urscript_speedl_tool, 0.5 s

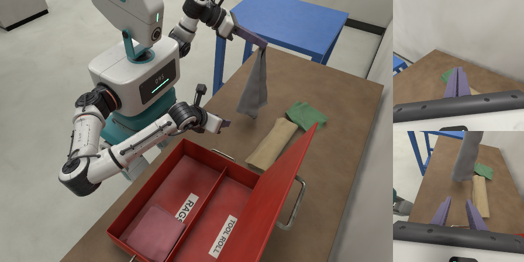R 90 694 640, 49 67 56, 79 -7 -61, 42. L 225 493 806, 88 47 -5, 2 -14 -99, 2. Base. Camera 904, 0 76 65, 100 -1 0

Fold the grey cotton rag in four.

speedl(in_tool([0.000, 0.000, 0.000, 0.00, 0.00, 0.00]), a=5) # right
rq_move(171) # right
speedl(in_tool([-0.001, 0.005, -0.003, -0.59, -0.09, 0.31]), a=5) # left
rq_move(255) # left
set_base([0.000, 0.000, 0.000])
